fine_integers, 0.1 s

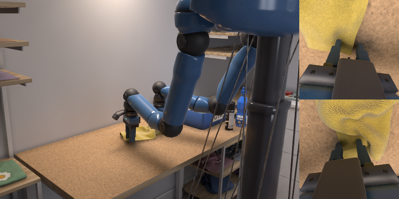R 504 -61 32, 0 0 -100, 100 -1 0, 36. L 511 137 26, 6 -2 -100, -95 32 -7, 39. Base. Camera -602 1085 615, 69 -67 -26, -69 -72 1
50441,-6129,3226,-22293,-22126,81,3574,51089,13745,2550,-18117,25198,-872,3900,0,0,0

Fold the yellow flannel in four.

50445,-6229,2095,-22297,-22132,32,3574,51400,13720,1418,-18081,25194,-895,3902,3,4,6
